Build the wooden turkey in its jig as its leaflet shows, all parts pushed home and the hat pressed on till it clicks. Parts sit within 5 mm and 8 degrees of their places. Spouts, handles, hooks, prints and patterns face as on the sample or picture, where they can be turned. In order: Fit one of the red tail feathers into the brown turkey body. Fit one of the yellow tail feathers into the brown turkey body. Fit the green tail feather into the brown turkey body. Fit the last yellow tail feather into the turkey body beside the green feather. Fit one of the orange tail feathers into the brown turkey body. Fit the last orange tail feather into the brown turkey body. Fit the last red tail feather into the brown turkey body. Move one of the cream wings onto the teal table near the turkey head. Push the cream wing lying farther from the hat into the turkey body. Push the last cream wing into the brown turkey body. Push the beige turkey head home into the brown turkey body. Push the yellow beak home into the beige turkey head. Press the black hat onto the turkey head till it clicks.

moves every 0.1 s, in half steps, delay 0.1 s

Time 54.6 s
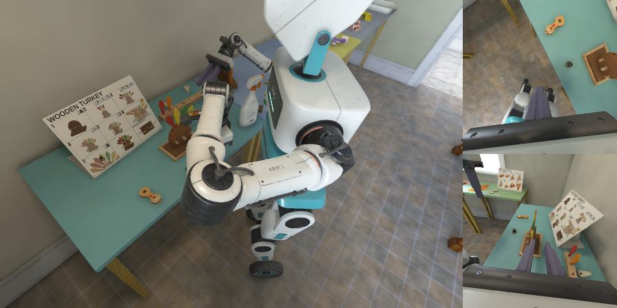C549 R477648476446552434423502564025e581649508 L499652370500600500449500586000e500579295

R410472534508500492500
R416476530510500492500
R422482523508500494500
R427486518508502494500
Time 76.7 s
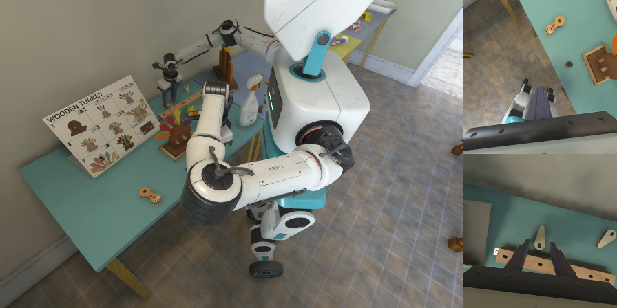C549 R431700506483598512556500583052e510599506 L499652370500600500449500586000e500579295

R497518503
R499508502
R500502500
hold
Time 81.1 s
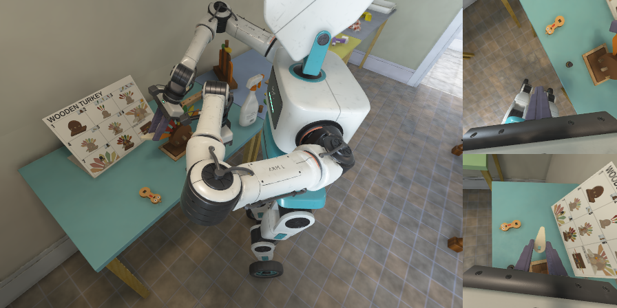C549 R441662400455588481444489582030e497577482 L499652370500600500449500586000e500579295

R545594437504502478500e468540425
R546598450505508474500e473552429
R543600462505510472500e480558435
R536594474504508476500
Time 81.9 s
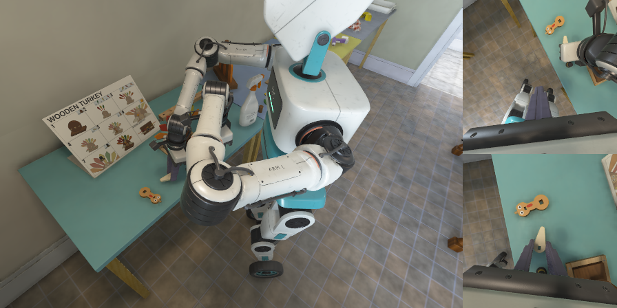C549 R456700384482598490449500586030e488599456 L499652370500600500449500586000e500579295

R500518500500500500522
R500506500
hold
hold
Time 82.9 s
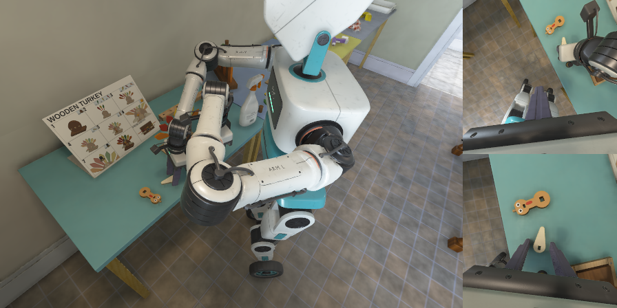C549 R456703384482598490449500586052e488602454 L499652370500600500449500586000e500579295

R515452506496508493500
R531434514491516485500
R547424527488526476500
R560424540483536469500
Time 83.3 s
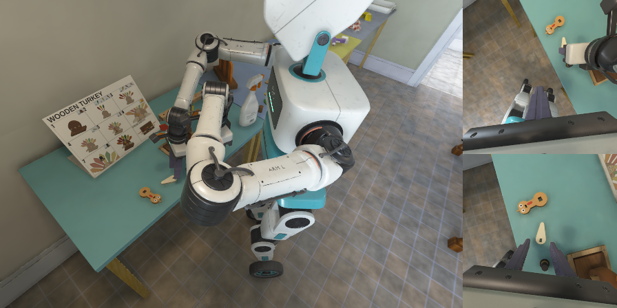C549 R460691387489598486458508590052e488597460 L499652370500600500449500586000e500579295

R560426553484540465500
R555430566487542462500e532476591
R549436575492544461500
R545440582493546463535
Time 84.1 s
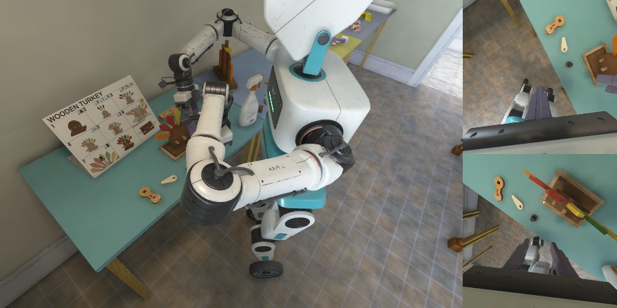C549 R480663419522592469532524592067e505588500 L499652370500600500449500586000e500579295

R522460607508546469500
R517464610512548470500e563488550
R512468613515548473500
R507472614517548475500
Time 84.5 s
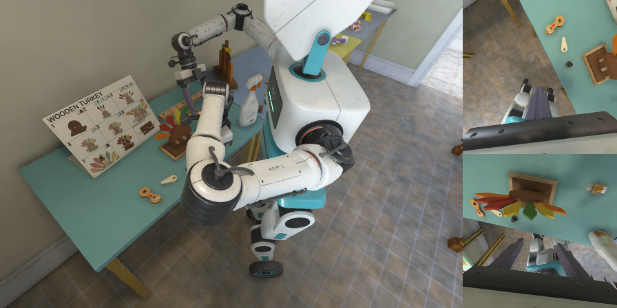C549 R484654443530589465566507575087e520586513 L499652370500600500449500586000e500579295

R505478615516548477500
R502484616518550478500
R498488617520550480500
R494492616521550483500
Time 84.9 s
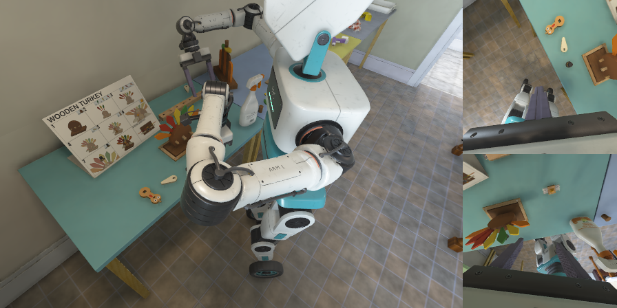C549 R485649465531588464586490549087e532587521 L499652370500600500449500586000e500579295

R490498617522552485500
R488504617521552489500
R484510616523554492500e523500508
R480516615522554493500e517496505
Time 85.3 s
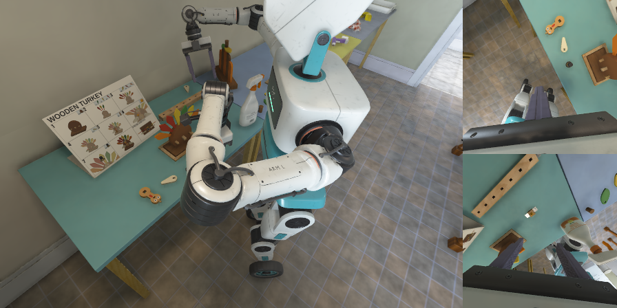C549 R483649493525590465597475505087e540589524 L499652370500600500449500586000e500579295

R475524611521554497500
R470532608520556501500
R466540605520556503500
R463546600519556507500
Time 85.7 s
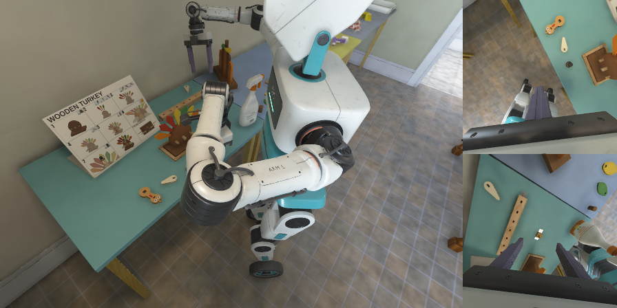C549 R477654516513595470589476461087e543590525 L499652370500600500449500586000e500579295

R459556595518556509500
R455564592515556512500
R450574582513554514500
R445582575510552515500
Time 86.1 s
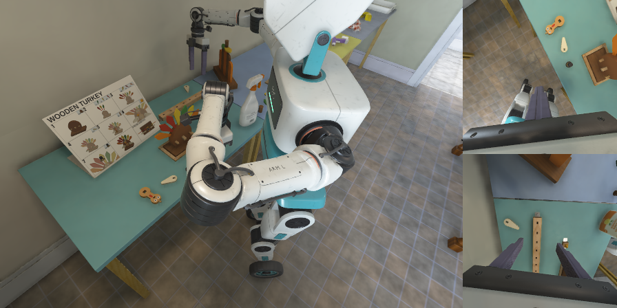C549 R468667536495598479566487426087e542592525 L499652370500600500449500586000e500579295

R442590563510546517500
R443596553508542517500
R452590541507534514500
R461576529505526512500
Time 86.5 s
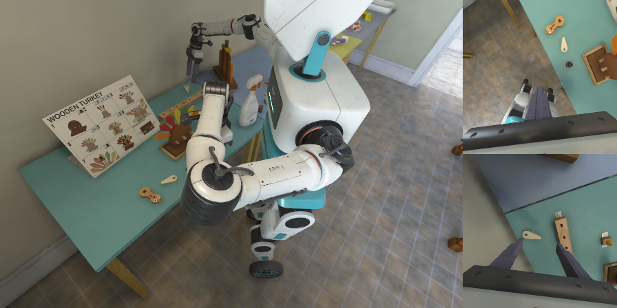C549 R457684548481597487541496409087e534598523 L499652370500600500449500586000e500579295

R475552516502514509500
R488530507501506504500
R497514503
hold
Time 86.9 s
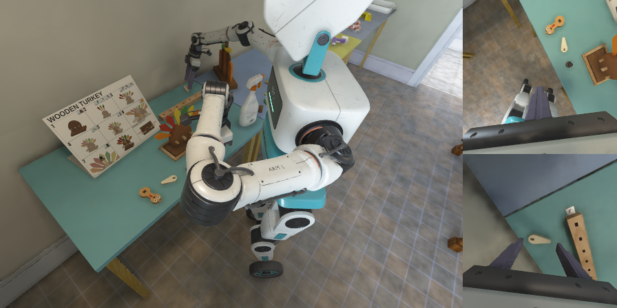C549 R452696552474596491529499404087e529604520 L499652370500600500449500586000e500579295

R500502500502500501500
hold
R500500500
hold
R498506499
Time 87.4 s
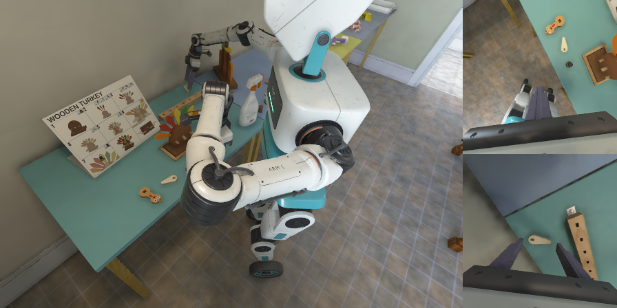C549 R452696552474596492529500404087e529605520 L499652370500600500449500586000e500579295

R494516498
R490526497
R490532497
R492526498
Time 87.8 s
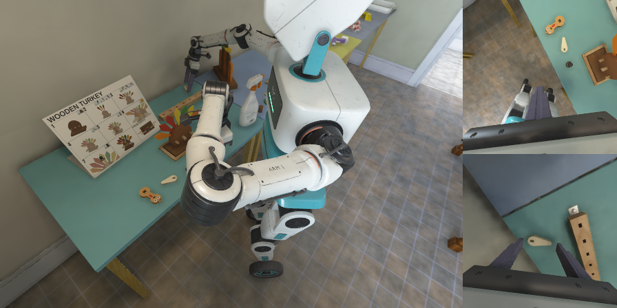C549 R450700551474596492529500404087e527607518 L499652370500600500449500586000e500579295

R494518498
hold
R500504500
hold
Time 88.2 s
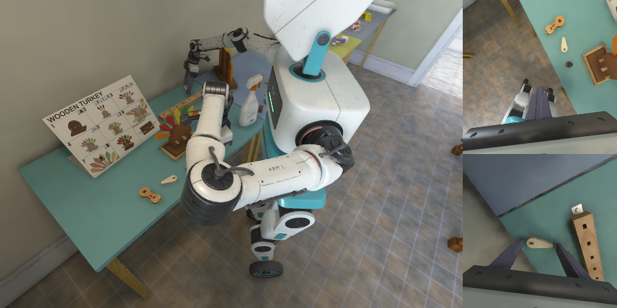C549 R449704551474596492529500404087e524610516 L499652370500600500449500586000e500579295

R500500500500500500460
R500498500500500500460
R500498500500500500460
R500500500
R500502500500500500460
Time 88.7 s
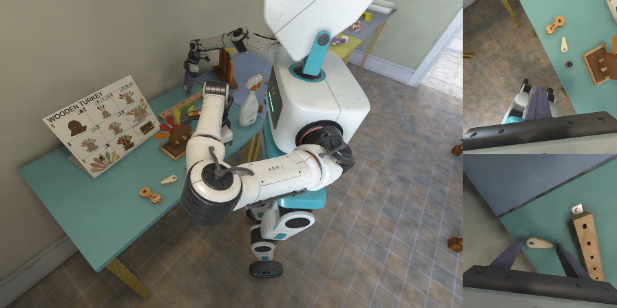C549 R449704551474596492529500404081e524610516 L499652370500600500449500586000e500579295

R500502500500500500490
R500498500500500500490
R500492500500500500490
R500484500
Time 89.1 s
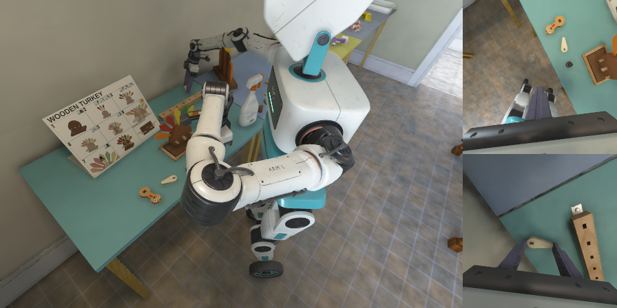C549 R449703551474596492529500404067e524610516 L499652370500600500449500586000e500579295

R502476501
R500476500
R500482500
R500488500
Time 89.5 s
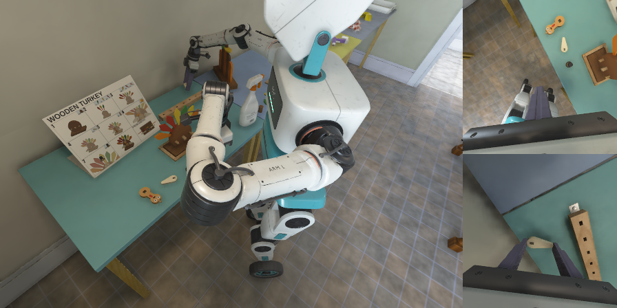C549 R449699551474596492529500404067e526607518 L499652370500600500449500586000e500579295

hold
hold
hold
R499492487498494499500e498486499
R501480471497486497500e501480502
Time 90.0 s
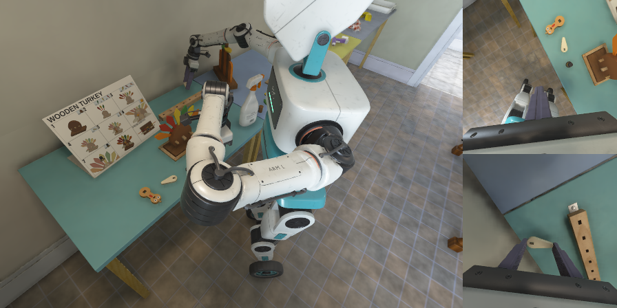C549 R450698551474596492529500404067e526606518 L499652370500600500449500586000e500579295

R502464445495474497500
R506452423493464496500
R507442409495456497500
R506436400497450497500
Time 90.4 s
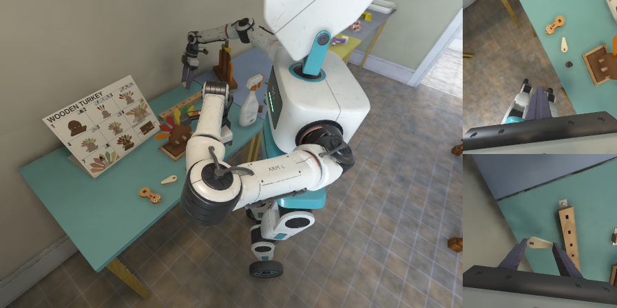C549 R450690540478596485546496411067e529600520 L499652370500600500449500586000e500579295

R506434398498448499500
R507434403502446501500
R506436405508446502500
R505438404509448504500
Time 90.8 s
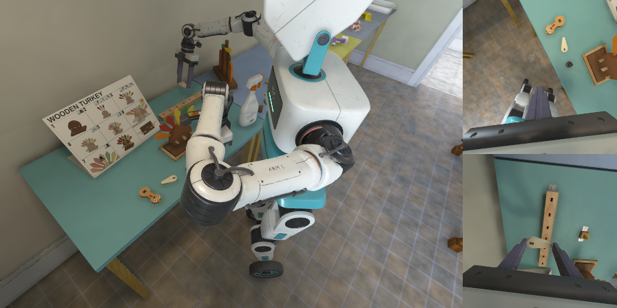C549 R451676518486596478577497436067e534594522 L499652370500600500449500586000e500579295

R504438406513448507500e501468496
R503438410514446508500e494466492
R503438410516448508500
R503440410518450511500
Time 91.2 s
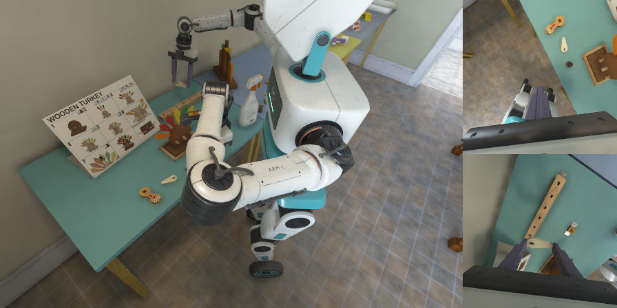C549 R453662498489598483596506472067e534588521 L499652370500600500449500586000e500579295

R503440412521450514500
R501438411521450516500
R497438410520452520500
R497438410520454520500
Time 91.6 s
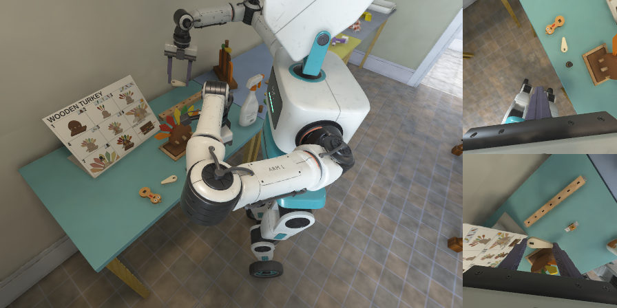C549 R453648478483598494598518512067e530581518 L499652370500600500449500586000e500579295

R499442417518460519500e479462476
R500450430514466518500e487466480
R499466450509476513500e491476485
R498480468504486507500
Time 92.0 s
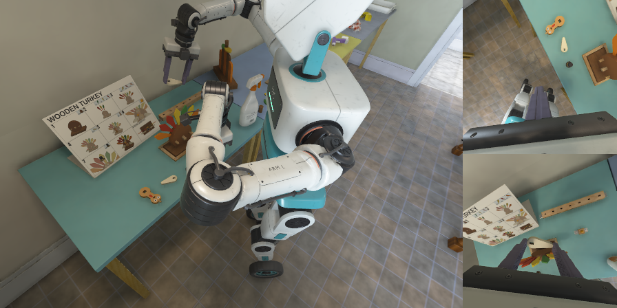C549 R453636460469595500585528545067e526573513 L499652370500600500449500586000e500579295

R500492485
R501498496
hold
hold
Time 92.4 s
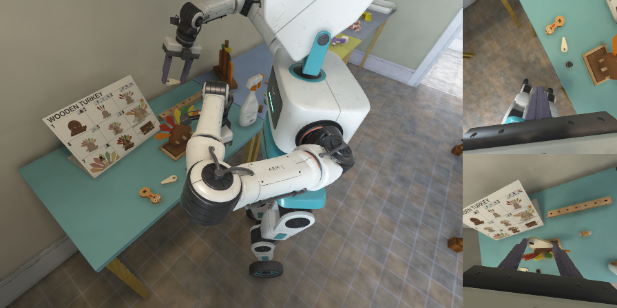C549 R453633455466594500581529551067e525572512 L499652370500600500449500586000e500579295

hold
B500500504
B500500512
B500500521
R499500498 B500500529
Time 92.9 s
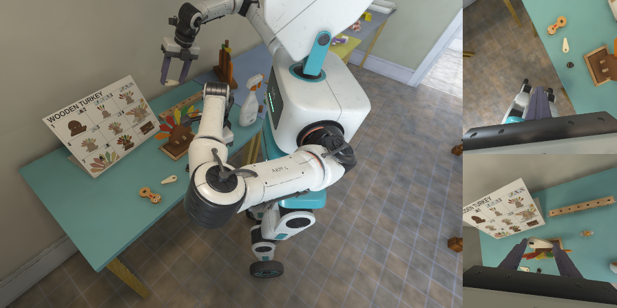C549 R451633453466594499580530552067e523572511 L500652368500600500447500585000e502579293

B500500537
L501500498 B500500545
B500500552
R499500498499498502500 B500500558
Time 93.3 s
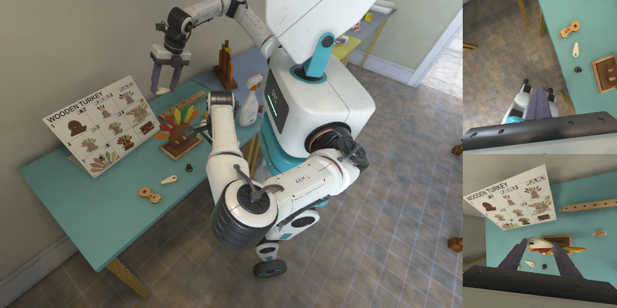C549 R445633436467594495573529562067e510572504 L503652358500600500437500578000e513579285

B500500564
B500500569
L500500500500498500500 B500500573
B500500576
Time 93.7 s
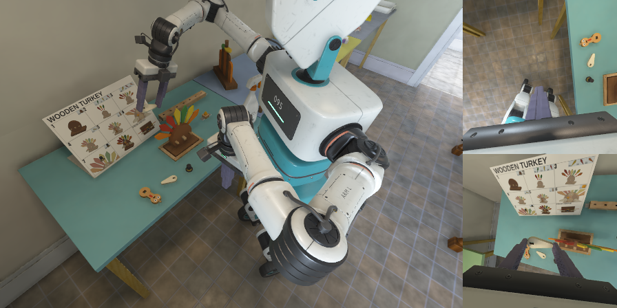C549 R438633408468594488558530576067e490572489 L512652344500600500423500564000e535579275

B500500578
B500500580
B500500581
B500500580
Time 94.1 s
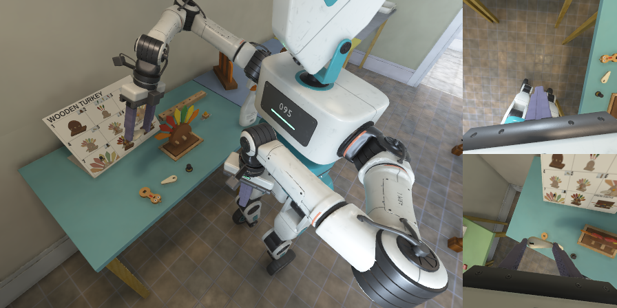C549 R438633373472594480538530587067e469572465 L525652329500600500409500542000e564579268

B500500579
B500500577
B500500574
B500500569
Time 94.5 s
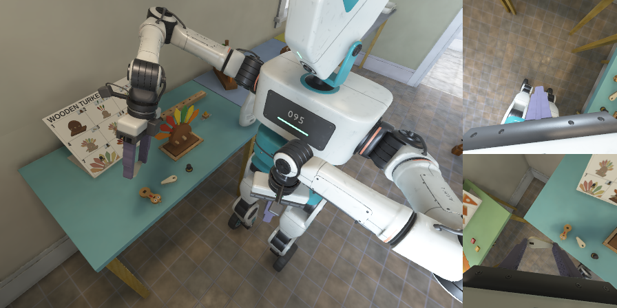C549 R447633340477594474516530594067e454572436 L542652318500600500402500519000e595579268

B500500565
B500500559
B500500553
B500500546
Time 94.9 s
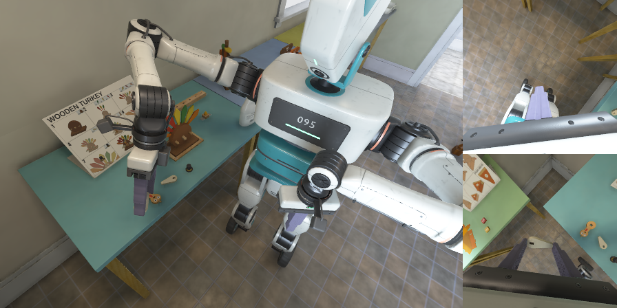C549 R459633315483594470497530595067e448572410 L557652312500600500400500500000e619579274

B500500539
R499500502 B500500531
B500500523
B500500515
